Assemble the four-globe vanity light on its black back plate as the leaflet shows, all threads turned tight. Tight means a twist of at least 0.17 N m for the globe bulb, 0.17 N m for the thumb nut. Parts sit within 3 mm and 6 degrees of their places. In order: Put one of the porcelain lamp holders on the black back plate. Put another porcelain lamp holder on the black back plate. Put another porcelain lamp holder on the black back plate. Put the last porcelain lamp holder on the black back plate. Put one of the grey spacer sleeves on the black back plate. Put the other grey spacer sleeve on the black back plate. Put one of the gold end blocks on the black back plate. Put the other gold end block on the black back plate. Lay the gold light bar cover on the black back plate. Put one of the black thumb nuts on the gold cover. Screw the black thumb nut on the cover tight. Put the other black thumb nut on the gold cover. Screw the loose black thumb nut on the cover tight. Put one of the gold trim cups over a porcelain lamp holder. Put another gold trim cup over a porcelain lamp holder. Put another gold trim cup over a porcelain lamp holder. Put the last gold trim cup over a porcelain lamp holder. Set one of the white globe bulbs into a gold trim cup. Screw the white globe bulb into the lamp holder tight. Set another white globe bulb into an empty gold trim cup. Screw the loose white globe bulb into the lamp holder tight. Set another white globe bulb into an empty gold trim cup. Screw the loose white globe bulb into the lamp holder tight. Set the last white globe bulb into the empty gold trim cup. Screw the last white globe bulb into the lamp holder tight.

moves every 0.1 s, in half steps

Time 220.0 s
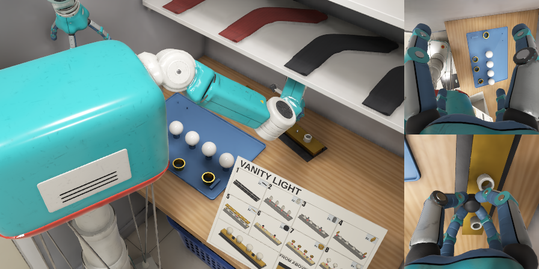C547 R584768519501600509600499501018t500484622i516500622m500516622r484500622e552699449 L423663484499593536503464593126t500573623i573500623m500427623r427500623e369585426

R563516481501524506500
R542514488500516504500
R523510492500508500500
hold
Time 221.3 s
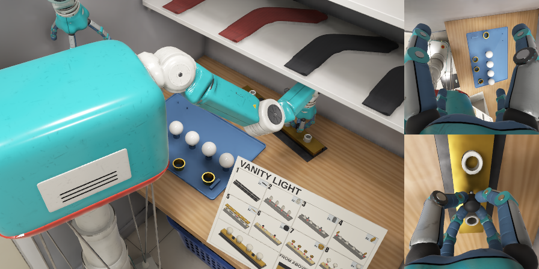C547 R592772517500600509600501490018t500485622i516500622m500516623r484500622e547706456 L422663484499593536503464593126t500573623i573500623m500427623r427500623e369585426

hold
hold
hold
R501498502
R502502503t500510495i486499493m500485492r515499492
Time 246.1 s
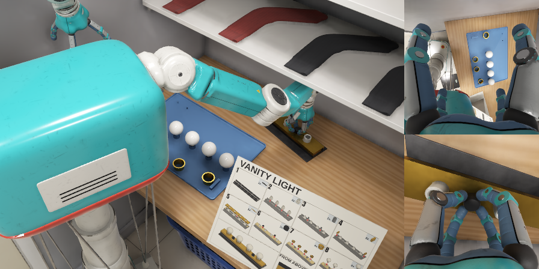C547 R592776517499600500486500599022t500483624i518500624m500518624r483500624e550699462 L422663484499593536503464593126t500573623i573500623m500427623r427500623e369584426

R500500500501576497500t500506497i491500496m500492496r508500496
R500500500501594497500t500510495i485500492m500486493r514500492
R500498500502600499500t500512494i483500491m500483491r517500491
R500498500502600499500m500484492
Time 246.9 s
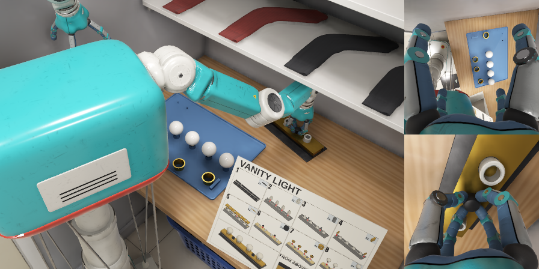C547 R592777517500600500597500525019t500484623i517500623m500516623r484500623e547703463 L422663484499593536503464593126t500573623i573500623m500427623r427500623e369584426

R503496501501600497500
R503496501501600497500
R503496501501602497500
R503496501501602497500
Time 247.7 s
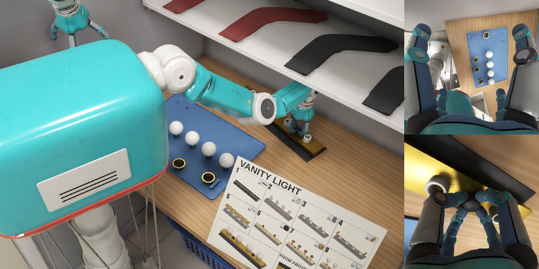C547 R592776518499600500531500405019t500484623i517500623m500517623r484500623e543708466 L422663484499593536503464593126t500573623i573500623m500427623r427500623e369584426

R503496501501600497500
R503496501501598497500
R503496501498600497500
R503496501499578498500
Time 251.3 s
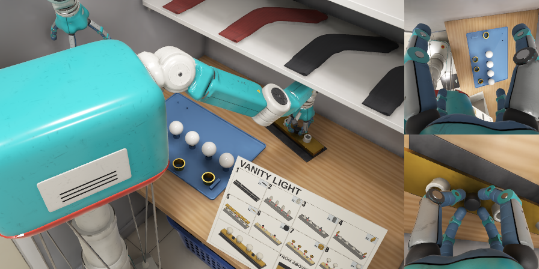C547 R591776517500600500472500596027t500480623i520500623m500520623r480500623e550699462 L423663484499593536503464593126t500573623i573500623m500427623r427500623e369584426

R497500499500520500500t500504500m500495500r505500500
R498498501502536499500t500504500i495500500m500495500r506500500
R499498498502564499500t500499500i495500500m500499500r500500499
R499498498501588497500t500501500i499500500m500498500r503500499
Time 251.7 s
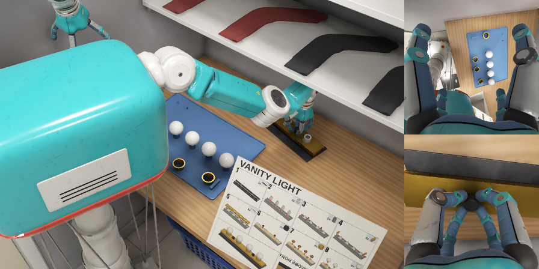C547 R591777517500600500509500600023t500482623i517500624m500518624r481500624e550700461 L423663484499593536503464593126t500573623i573500623m500427623r427500623e369584426

R499498498499598498500t500505498i493500496m500492496r509500496
R500498500500600500500t500509496i487500493m500486493r515500493
R502498499502600499500
R502496499501600497500i489500495
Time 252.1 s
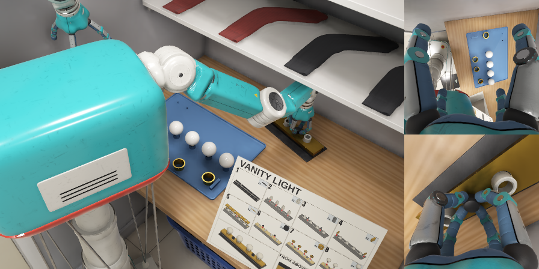C547 R591777518499600500574500567019t500484622i516500623m500517623r483500623e548702463 L423663484499593536503464593126t500573623i573500623m500427623r427500623e369584426

R499494498501600497500r513500494
R501494497501602497500
R501494497501600497500i488500494m500487494
R501494497501598497500t500508496i486500493m500486493r515500493
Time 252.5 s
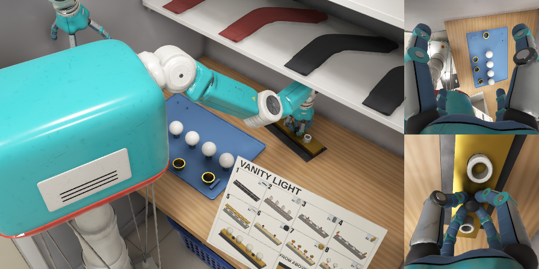C547 R592777518500600500600500498019t500484622i516500623m500517623r483500623e546705463 L423663484499593536503464593126t500573623i573500623m500427623r427500623e369584426

R501494497501600497500t500509496i485500492m500484492r516500492
R501494497501602497500t500510495i484500491m500483491r517500491
R499494498499600498500
R499494498499600498500
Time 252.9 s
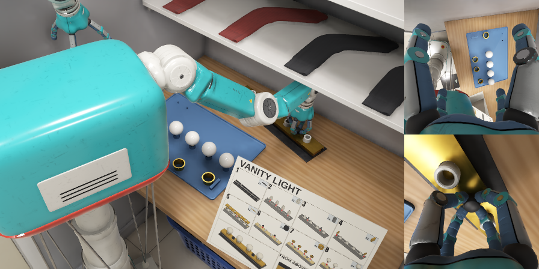C547 R592777518500600499571500429018t500484622i515500623m500516623r484500623e544707465 L423663484499593536503464593126t500573623i573500623m500427623r427500623e369584426

R499494498501600497500i485500492e495506503
R499494498501600497500
R500494500501600497500
R500494500501602497500
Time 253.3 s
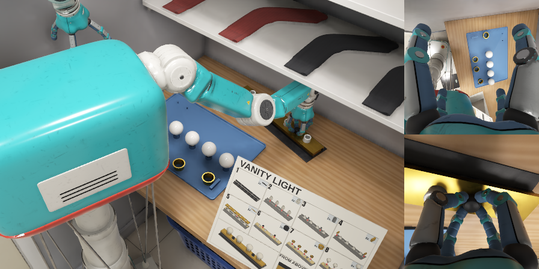C547 R592777518499600500503500400018t500484622i515500623m500516623r484500623e542708467 L423663484499593536503464593126t500573623i573500623m500427623r427500623e369584426

R500494500501600497500t500508496i487500494m501486493r515500493
R500494500501592497500t500506497i490500495m501489495r512500495
R498494501499560498500m501488495
Ri489500495m501488495r512500494
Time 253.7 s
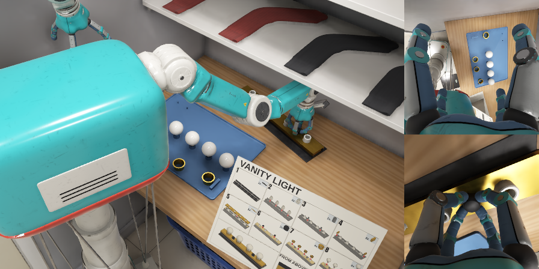C547 R592777518499600500451499413019t500484622i516500623m500517623r484500623e540710469 L423663484499593536503464593126t500573623i573500623m500427623r427500623e369584426

Rt500507497i488500494m501487494r513500494
Rt500508496i486500493m501486493r515500493
R500494500t500507497i489500495m501489495r512500495
R500492500500494500500t500502499i496500498m500496498r504500498
R500490500500484500500t500499500i501500500m500501500r499500500
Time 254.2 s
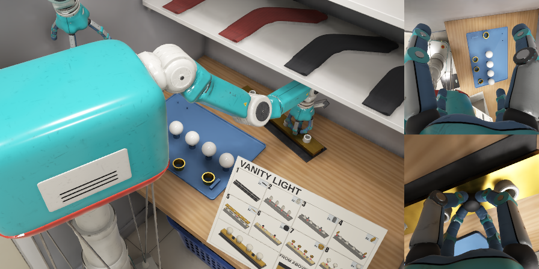C547 R592776517499600500453499412020t500484623i517500623m500517624r483500623e540710469 L423663484499593536503464593126t500573623i573500623m500427623r427500623e369584426

R500488500500452500500t500498500i502500500m500502500r498500500
R500488500501418502500t500497500i503500500m500503500r497500500
R500492500501402502500t500497499i503500499
R501496497499400503500t500498500i503500500m500503500r497500500
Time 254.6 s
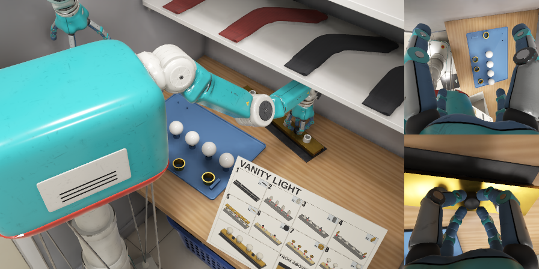C547 R592775518500600500512500401027t500480622i520500623m500520624r480500624e542709467 L422663484499593536503464593126t500573623i573500623m500427623r427500623e369584426

R501496497499400503500t500498500
R499496498499398503500t500499501
R499496498501398502500i501500500m500500499
R500496500501398502500
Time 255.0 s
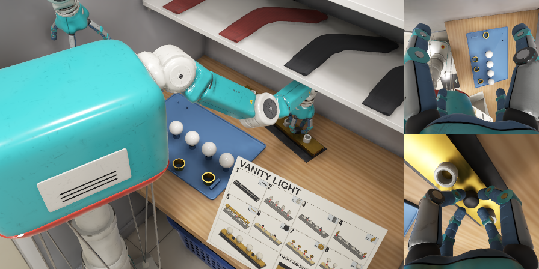C547 R592775517500600500577500437029t500479623i521500623m500522623r479500624e544707464 L422663484499593536503464593126t500573623i573500623m500427623r427500623e369584426

R500498500499400503500t500499500
R501498497499402503500
R501498497499400503500
R500498500499398503500
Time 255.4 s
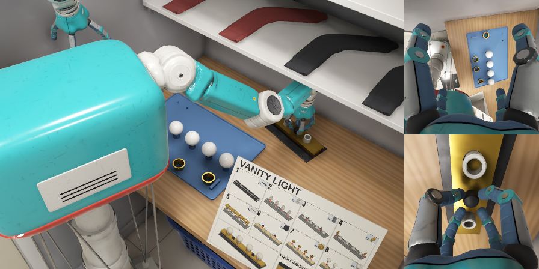C547 R592775517500600500600500506030t500478623i522500623m500521623r478500624e547704462 L422663484499593536503464593126t500573623i573500623m500427623r427500623e369584426

R500498500499398503500
R500498500501398502500
R500496500501398502500
R499498498498400501500
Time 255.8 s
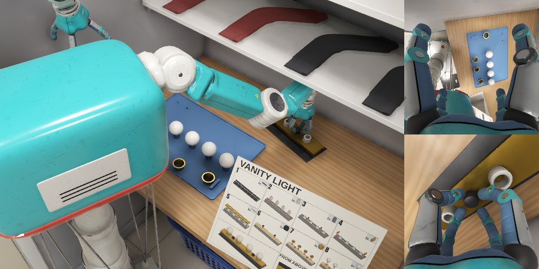C547 R591775517500600500568500574030t500478623i522500623m500521623r478500624e549702461 L423663484499593536503464593126t500573623i573500623m500427623r427500623e369584426

R499498498498400501500
R500498500499398503500
R500496500499398503500
R500498500499404503500
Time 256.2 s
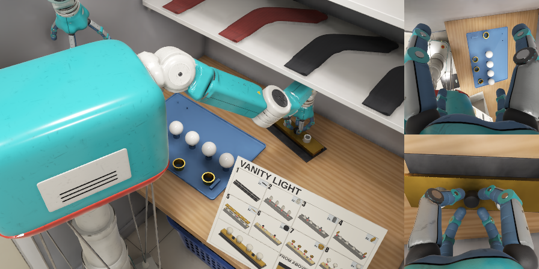C547 R591775517500600500498500600030t500478623i522500623m500521623r478500624e550699461 L423663484499593536503464593126t500573623i573500623m500427623r427500623e369584426

R500502500498428501500
R500506500500458500500
R500504500500480500500
hold
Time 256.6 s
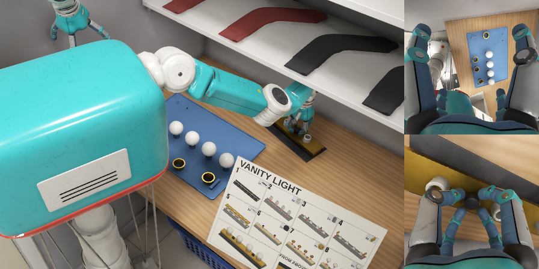C547 R591776517500600500470500595030t500478623i522500623m500521623r478500624e551699461 L423663484499593536503464593126t500573623i573500623m500427623r427500623e369584426

R500498500500498500500
hold
hold
R498500497
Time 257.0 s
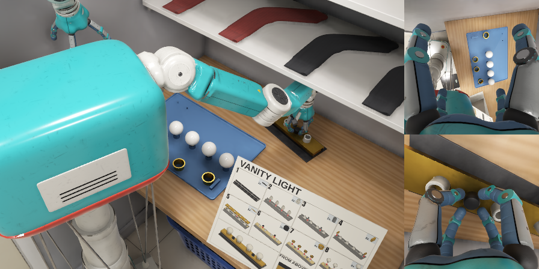C547 R591776517500600500469500595030t500478623i522500623m500521623r478500624e551699461 L423663484499593536503464593126t500573623i573500623m500427623r427500623e369584426

R498502497
hold
hold
hold
R501498497500516500500t500505500i495500500m500496500r506500499
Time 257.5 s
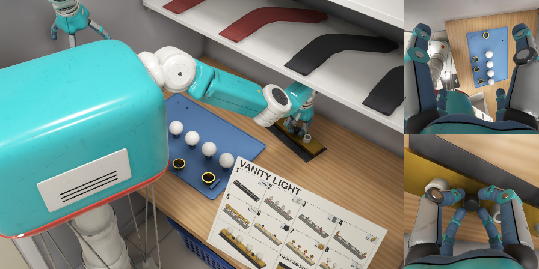C547 R591777517500600500469500595030t500478623i522500623m500521623r478500624e551699461 L423663484499593536503464593126t500573623i573500623m500427623r427500623e369584426

R502498499500538500500
R500498500502564499500t500505500m500496500r506500500
R500498500501588497500t500505500i495500500m500501500r501500500
R501498497501598497500t500501499i498500499m500498499r502500499
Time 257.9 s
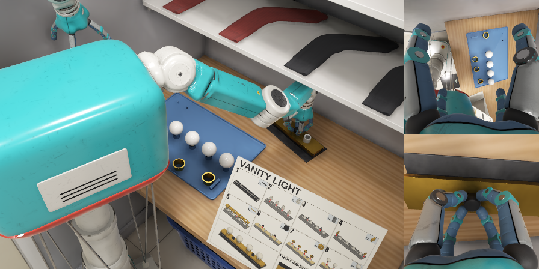C547 R591777517500600500514500599023t500483623i518500624m500519623r482500624e550700461 L423663484499593536503464593126t500573623i573500623m500427623r427500623e369584426

R499498498502602499500t500505497i492500496m500491496r509500495
R501498502502602499500t500507496i486500493m500485493r514500493
R503498501501602497500t500506497i487500494m500486494r512500494
R502496499501600497500m500488495r511500495
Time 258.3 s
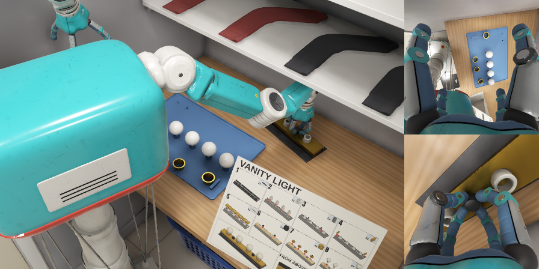C547 R591777517500600500579500561020t500484622i517500623m500518622r484500622e548702462 L423663484499593536503464593126t500573623i573500623m500427623r427500623e369584426

R502496499501600497500t500507496i486500493m500487494r512500494
R502496499501600497500t500506497i488500494m500489495r511500495
R502496499501602497500i487500494m500488495
R503496498501602497500t500508497i486500493m500487494r513500494
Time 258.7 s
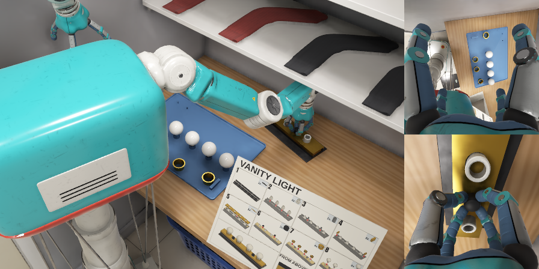C547 R591777517500600500600500491020t500484622i517500623m500518623r484500622e546705463 L422663484499593536503464593126t500573623i573500623m500427623r427500623e369584426

R503496498501602497500t500509496i484500492m500485493r515500493
R503496496501602497500t500508497i486501493m500487494r513501494
R503496496501600497500t500509496i485501492m500485493r515501493
R503496496499602498500t500510495i484501491m500485492r515501492
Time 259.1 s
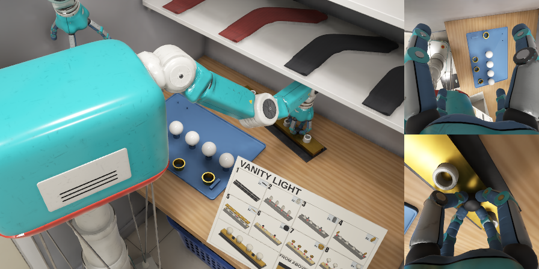C547 R592777517500600500565500424020t500484623i517500623m500517623r484500623e543707464 L423663484499593536503464593126t500573623i573500623m500427623r427500623e369584426

R503496496499600498500
R503496496499600498500
R501496497501600497500e493508504
R501494497500602496500
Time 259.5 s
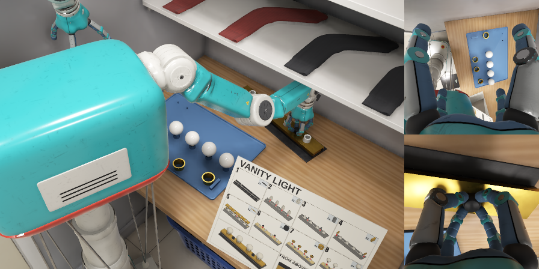C547 R592777518499600500495500400019t500485622i516500622m500517622r484500622e541709467 L423663484499593536503464593126t500573623i573500623m500427623r427500623e369584426

R501494497499594498500
R501496497499560498500
R501494497499522498500
hold
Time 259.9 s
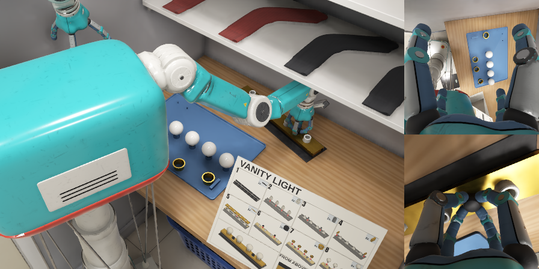C547 R592777518500600500451500413019t500484622i516500622m500517622r484500622e540710468 L423663484499593536503464593126t500573623i573500623m500427623r427500623e369585426

hold
R499494498500494500500t500507497i488500495m500488495r512500495
R499494498500484500500t500502499i496500498m500496498r504500498
R501492497500450500500t500499500i501500500m500501500r499500500
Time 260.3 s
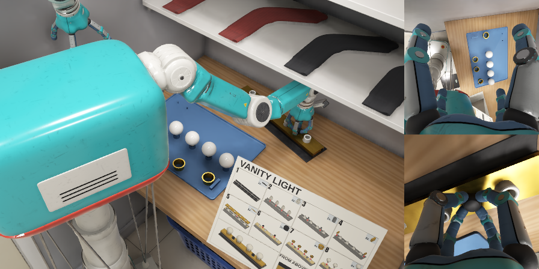C547 R592776518500600500455500411020t500484623i517500623m500517623r484500623e540710468 L423663484499593536503464593126t500573623i573500623m500427623r427500623e369585426

R501492497499416503500t500498500i502500500m500502500r498500500
R501492497499400503500t500497500i503500500m500503500r497500500
R500492500499398503500
R499494498499400503500i501500500m500501500
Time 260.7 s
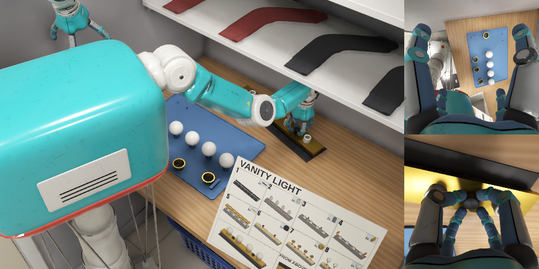C547 R592775517500600499522500402026t500481623i520500623m500520623r480500623e542708466 L422663484499593536503464593126t500573623i573500623m500427623r427500623e369585426

R500494500501400502500i501500500
R500496500501400502500t500499500i501500500m500501500r499500500
R500498500499400503500r499500500
R499498498499400503500t500498500i501500500
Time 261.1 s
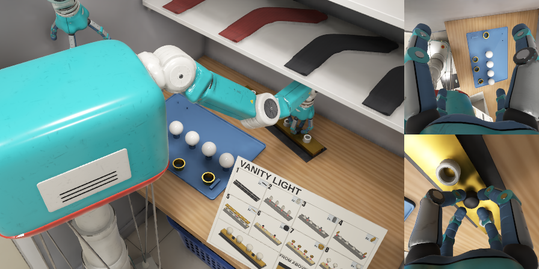C547 R592775517500600500583500444028t500480623i521500623m500521623r479500623e545706463 L422663484499593536503464593126t500573623i573500623m500427623r427500623e369585426

R500498500499400503500i501500500r499500500
R500496500499400503500
R501496497499398503500
R500498500499398503500
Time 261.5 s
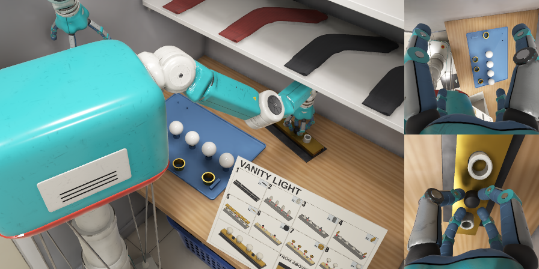C547 R591775517500600500599500517030t500478623i521500623m500521623r479500623e547704462 L422663484499593536503464593126t500573623i573500623m500427623r427500623e369585426

R500498500499400503500
R500498500499400503500
R500498500499400503500
R499498498501400502500
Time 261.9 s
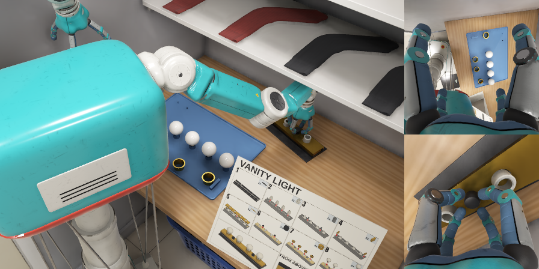C547 R591775517500600500560501580030t500478623i521500623m500521623r479500623e549701461 L422663484499593536503464593126t500573623i573500623m500427623r427500623e369585426

R499498498501400502500
R500498500498400501500
R500498500498404501500
R500502500499428503500
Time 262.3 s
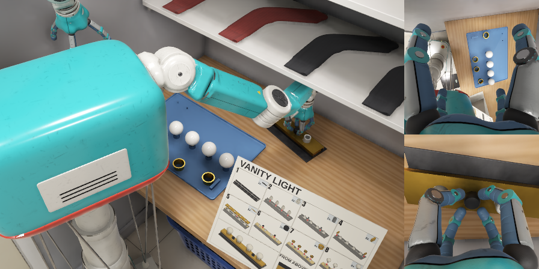C547 R591776517500600500490500599030t500478623i521500623m500521623r479500623e551699460 L423663484499593536503464593126t500573623i573500623m500427623r427500623e369585426

R500506500501456502500
R500504500500480500500
hold
hold
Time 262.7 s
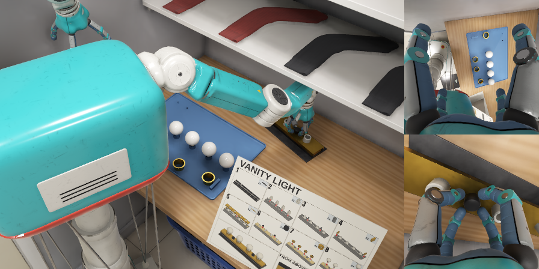C547 R591777517500600500470500595030t500478623i521500623m500521623r479500623e551699461 L422663484499593536503464593126t500573623i573500623m500427623r427500623e369585426

R499498498500500500500
hold
Rt500503500i496500500m500496500r504500500
R500498500500504500500t500504500i495500500r505500500
R498498501500508500500m500495500
R498496501500520500500t500504500i495500500m500495500r505500500
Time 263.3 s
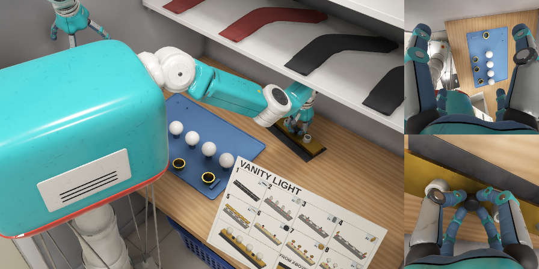C547 R591777517500600500472500596024t500482623i518500623m500519623r481500623e551699461 L423663484499593536503464593126t500573623i573500623m500427623r427500623e369585426

R500496500500536500500t500504501i495500500m500501500r500500499
R500498500502564499500t500501500i499500499m500498499r503500499
R500498500501588497500t500504498i492500496m500491496r509500496
R502498499501598497500t500507495i488500493m500485493r515500493
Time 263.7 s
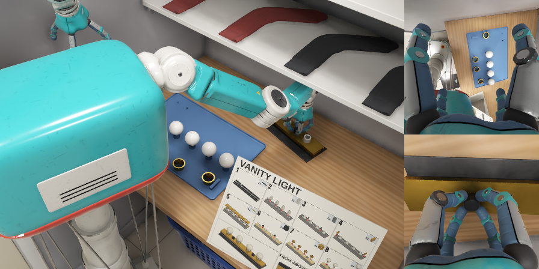C547 R591777517500600500517500598022t500483623i517500623m500518623r482500623e550700461 L422663484499593536503464593126t500573623i573500623m500427623r427500623e369585426

R502498499502600499500m500486494r513500494
R502498499502600499500
R501496497501600497500t500506497m500488494
R501496497501600497500
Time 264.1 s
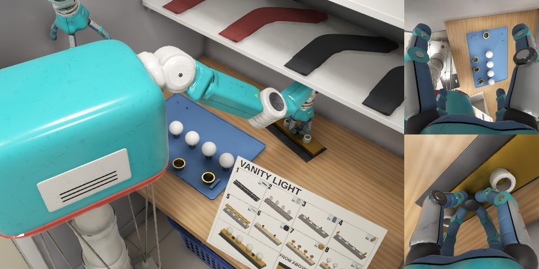C547 R591777517500600500580500560020t500483622i517500623m500517623r483500623e548702462 L422663484499593536503464593126t500573623i573500623m500427623r427500623e369585426

R501498497499600498500t500507497i487500494m500487494r512500494
R501496497500600500500t500508496i486500493m500486493r514500493
R501496497501600497500t500509496i484500492m500484492r515500493
R501498497501602497500t500508496i486500493m500486493r513500494
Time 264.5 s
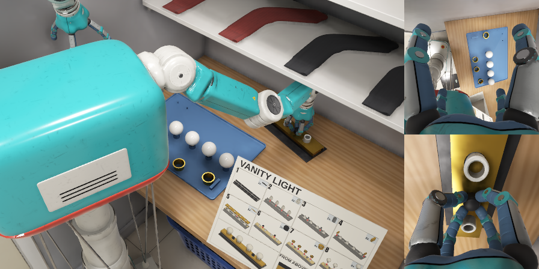C547 R591777517500600500599500490020t500483622i517500623m500517623r483500623e546705463 L423663484499593536503464593126t500573623i573500623m500427623r427500623e369585426

R501496497501602497500t500509496i484500492m500484492r515500493
R499496498501600497500t500510495i483500491r516500492
R499498498501598497500
R499498498501600497500
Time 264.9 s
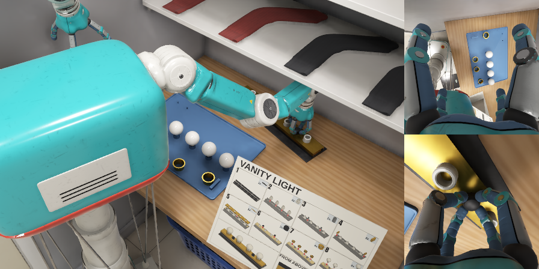C547 R592776517500600500565500424020t500484622i516500623m500517623r483500623e544707464 L423663484499593536503464593126t500573623i573500623m500427623r427500623e369585426

R499496498499600498500
R499496498500600500500e495504507
R499498498501600497500
R499496498501600497500
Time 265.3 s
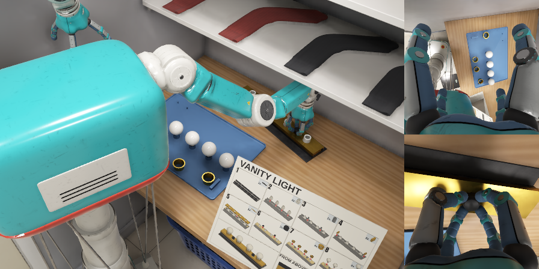C547 R592776517500600500495500400020t500484622i516500623m500517623r483500623e542709466 L423663484499593536503464593126t500573623i573500623m500427623r427500623e369585426

R499496498501594497500t500508496i486500493m501486493r513500494
R499498498499558498500t500509496i484500492m501485492r515500493
Rt500510495m501484491
hold
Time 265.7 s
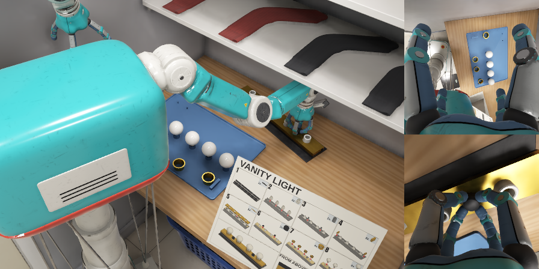C547 R592776517500600500452500412020t500483622i516500623m500516623r483500623e540710468 L423663484499593536503464593126t500573623i573500623m500427623r427500623e369585426

R500496500500500500500m501484492r516500492
hold
R500496500500498500500t500508497i487500494m501488495r512500495
R500494500500494500500t500502499i496500498m500496498r504500498
R500492500500484500500t500499500i501500500m500501500r499500500
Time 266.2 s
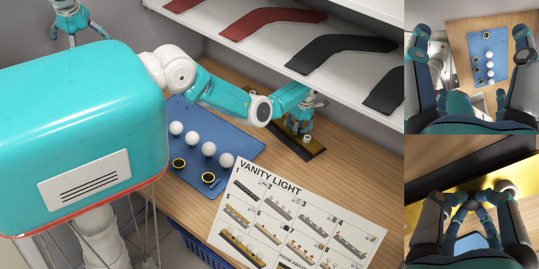C547 R592776517500600500453500412020t500483623i517500623m500517623r483500623e540710468 L423663484499593536503464593126t500573623i573500623m500427623r427500623e369585426

R500490500501452502500t500498500i502500500m500502500r498500500
R500490500501418502500t500497500i503500500m500502500r497500500
R500494500501402502500
R500496500499400503500i503500500m500503500r497500500
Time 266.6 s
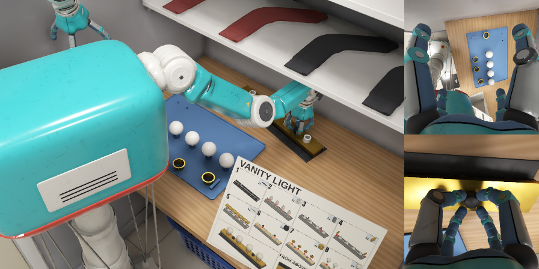C547 R592775517500600500505500400026t500480623i519500623m500519623r480500623e542709465 L422663484499593536503464593126t500573623i573500623m500427623r427500623e369585426

R499496498499400503500t500499500
R499498498499400503500t500499500
R500498500501400502500i501500500
R500498500501398502500
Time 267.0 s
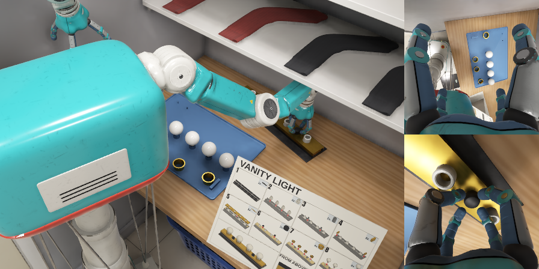C547 R591775517500600500572500430029t500479623i521500623m500521623r478500623e545706463 L422663484499593536503464593126t500573623i573500623m500427623r427500623e369585426

R499498498499398503500
R500498500499398503500
R502496499499400503500
R500496500499400503500
